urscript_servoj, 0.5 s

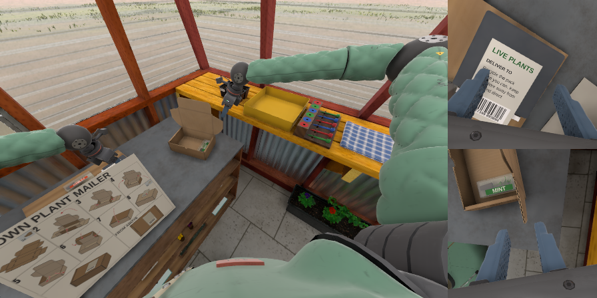R joints 103 49 -110 110 95 -59 2, 774 -163 1045, 16 28 -95, 84 -54 -2, 30. L joints 103 70 -122 121 78 -59 23, 654 376 927, 19 -11 -98, -50 -87 0, 76. Torso joints 724. Base. Head -13 47. Camera 141 -16 1483, 66 -15 -74, -22 -98 0
servoj([1.7976, 0.8468, -1.9116, 1.9130, 1.6612, -1.0255, 0.0281]) # right
rq_move(185) # right
servoj([1.8002, 1.2253, -2.1294, 2.1200, 1.3568, -1.0327, 0.4085]) # left
rq_move(79) # left
set_torso([0.724])
set_base([0.000, 0.000, 0.0000])
set_head([-0.2207, 0.8217])

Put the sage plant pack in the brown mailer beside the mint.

servoj([1.7954, 0.8462, -1.9118, 1.9089, 1.6630, -1.0252, 0.0242]) # right
servoj([1.7587, 1.5314, -2.0969, 2.1222, 1.3412, -0.9700, 0.1521]) # left
set_base([0.000, 0.000, 0.0002])
